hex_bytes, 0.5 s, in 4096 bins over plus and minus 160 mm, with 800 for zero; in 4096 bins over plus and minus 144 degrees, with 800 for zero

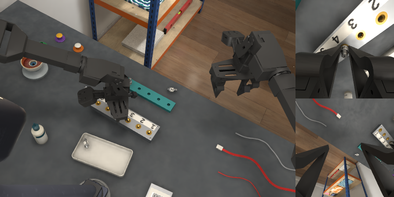R 274 666 467, -5 100 -1, -98 -6 -19, 66. L -34 846 493, 0 100 1, 23 1 -97, 15. Camera 882, 6 84 55, 100 -8 0

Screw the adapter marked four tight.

8008008008008008000007F97F88008027FF57C8CD
